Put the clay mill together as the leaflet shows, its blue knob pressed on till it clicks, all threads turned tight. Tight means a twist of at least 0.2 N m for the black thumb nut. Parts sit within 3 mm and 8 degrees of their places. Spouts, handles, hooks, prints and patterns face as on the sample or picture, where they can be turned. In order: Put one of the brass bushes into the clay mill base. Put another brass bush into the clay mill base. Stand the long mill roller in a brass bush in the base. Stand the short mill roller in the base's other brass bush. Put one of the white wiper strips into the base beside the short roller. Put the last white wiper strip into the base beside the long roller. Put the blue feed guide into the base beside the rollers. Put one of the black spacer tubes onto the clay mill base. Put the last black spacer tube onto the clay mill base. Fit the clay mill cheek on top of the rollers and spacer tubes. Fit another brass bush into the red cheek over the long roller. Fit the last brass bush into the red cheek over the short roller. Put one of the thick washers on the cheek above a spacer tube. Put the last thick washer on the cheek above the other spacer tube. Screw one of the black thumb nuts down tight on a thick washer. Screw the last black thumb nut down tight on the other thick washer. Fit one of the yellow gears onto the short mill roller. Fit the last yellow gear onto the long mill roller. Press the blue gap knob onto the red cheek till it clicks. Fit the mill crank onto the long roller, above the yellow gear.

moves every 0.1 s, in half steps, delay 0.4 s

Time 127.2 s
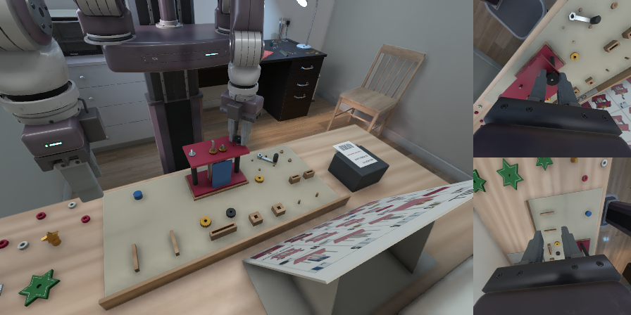C541 R445568308500600499453501588037e429467360 L503590372500600499583500444024e501469402

L499498503497614499500
L499498503497612499500
L499498503499612498500
L499498503499610498500
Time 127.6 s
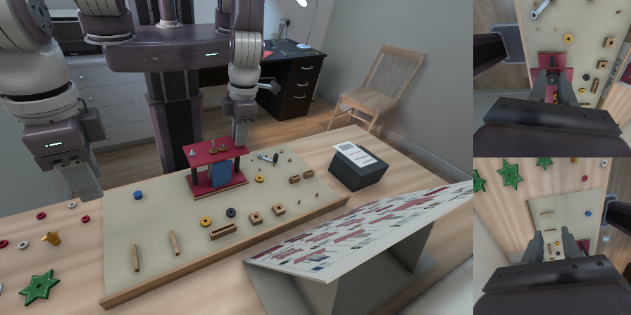C541 R445568308500600499453501588037e429467360 L503590372499600500514500401024e501469401

L499498503498610501500
L499498503500604500500
L499496503500566500500
L499496503500524500500
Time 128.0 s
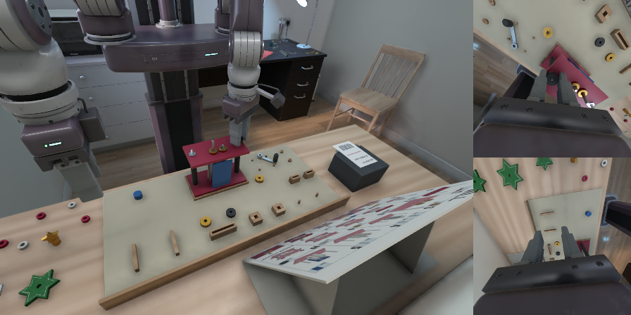C541 R445568308500600499453501588037e429467360 L503590372500600500435500424024e501469402

hold
hold
L499496503500464500510
L499496503500428500508
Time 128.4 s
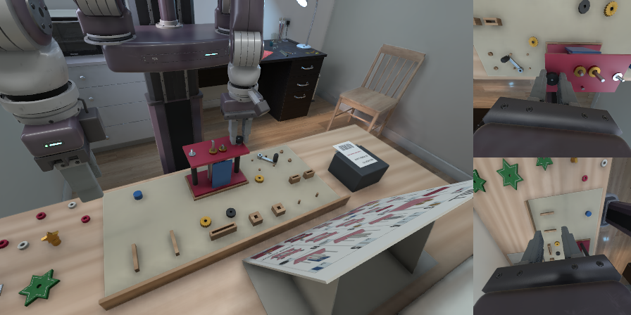C541 R445568308500600499453501588037e429467360 L503590372500600500404500474024e501469402

L499498503498404501500
L502500504501392502500
L502498504501388502500
L501498502500388500500
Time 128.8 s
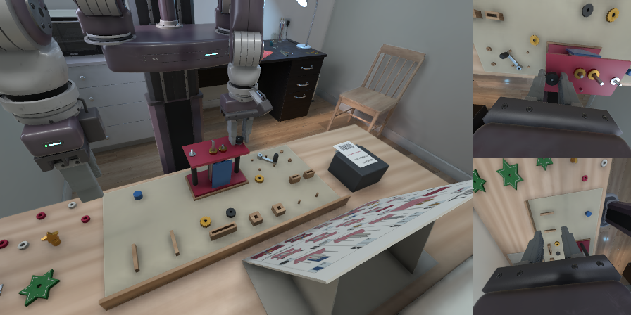C541 R445568308500600499453501588037e429467360 L503590372500600500409500458034e501469402

L501498502500390500500
L501500502501388502500
L499498503501388502500
L499498503500388500500
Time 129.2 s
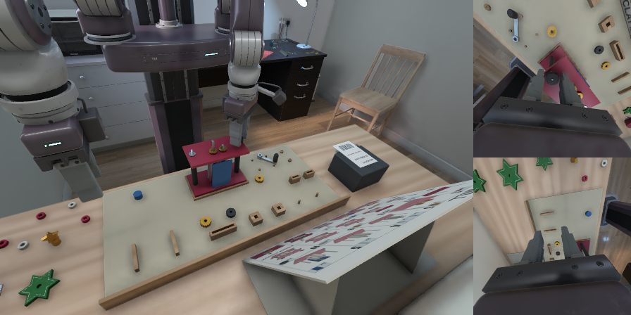C541 R445568308500600500453501588037e429467360 L503590372500600499467499406032e502469402

L501498502500390500500
L501500502501388502500
L501498502501388502500
L502498504500388500500
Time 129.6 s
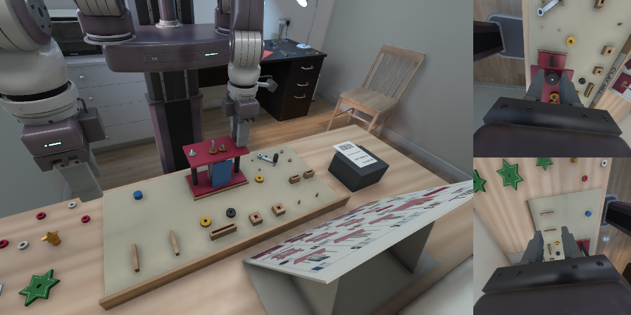C541 R444568308500600499453501588037e429467360 L503590372500600500548500412032e501469402

L500498504500388500500
L499498503499388503500
L499498503499388503500
L501500502501388502500
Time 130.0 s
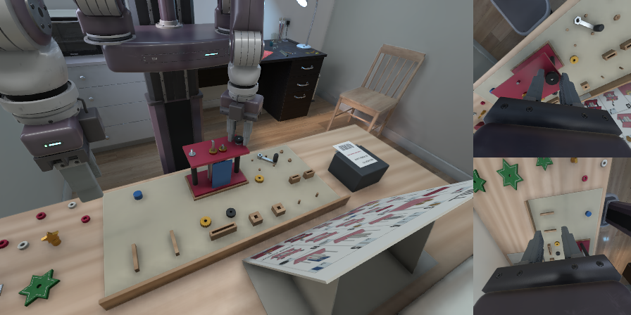C541 R445568308500600499453501588037e429467360 L503590372500600500597500477032e501469402

L501500502500390500500
L501498502500390500500
L499498503501388502500
L499498503501386502500
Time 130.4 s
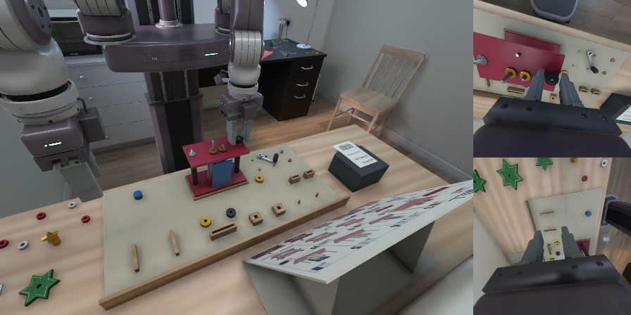C541 R444568308500600499453501588037e429467360 L503590372499600499582501557032e501468402

L501498502500388500500
L501498502500390500500
L501498502498388501500
L501498502498394501500
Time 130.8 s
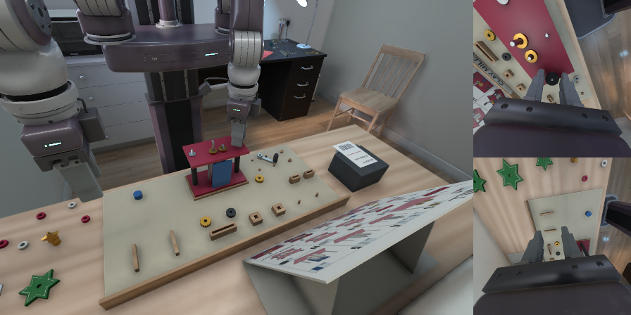C541 R444568308500600499453501588037e429467360 L503590372499600500513500599032e501469402

L500498504500434500500
L499498503500476500500
hold
L501500502
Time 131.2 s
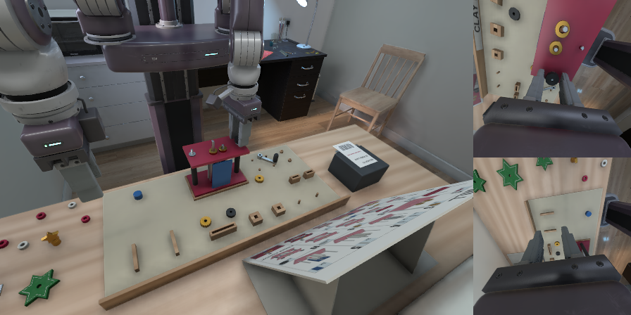C541 R444568308500600499453501588037e429467360 L503590372500600499435500576032e501469402

L502500504500508500468
L501498502500538500500
L499498503500572500500
L501498502500594500500
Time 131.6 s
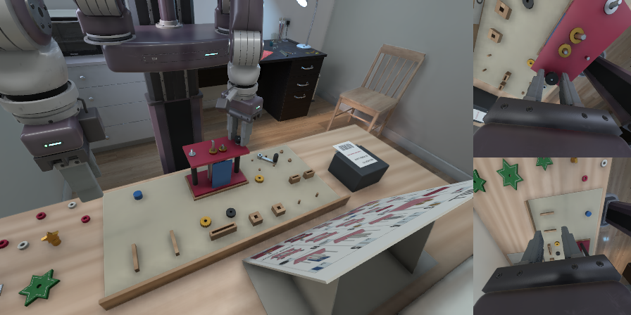C541 R444568308500600499453501588037e429467360 L503590372500600499421500562032e501468402

L501498502500606500500
L501498502499612498500
L501498502499612498500
L501498502499614498500
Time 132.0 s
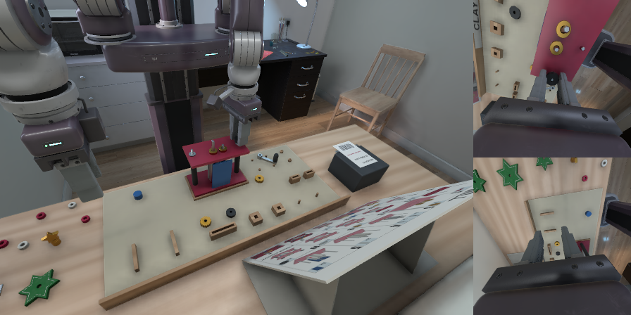C541 R445568308500600499453501588037e429467360 L503590372500600499449500586025e501469402

L501498502499614498500
L501498502497612499500
L501498502499612498500
L501498502499612498500
